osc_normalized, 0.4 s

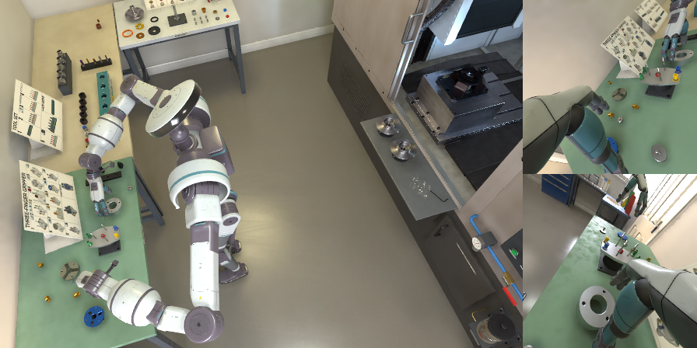R 524 -171 59, -1 0 -100, 26 97 0, 114, tips 21 -10 153, 30 125 155, 6 125 154. L 542 328 196, 1 0 -100, -82 57 -1, 119, tips 21 14 152, 30 -130 154, 6 -130 154. Base. Camera -76 993 1805, -11 -52 -84, -96 28 -5

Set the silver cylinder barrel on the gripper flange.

[-0.092, 0.036, -0.089, 0.002, -0.018, -0.014, -0.91, 0.000, 0.000, 0.000, 0.000, 0.000, 0.000, 0.000, 0.000, 0.000, 0.000, 0.000, 0.000, 0.000, 0.000, 0.000, -1.00, 0.000, 0.000, 0.000, 0.000, 0.000, 0.000, 0.000, 0.000, 0.000, 0.000, 0.000, 0.000]
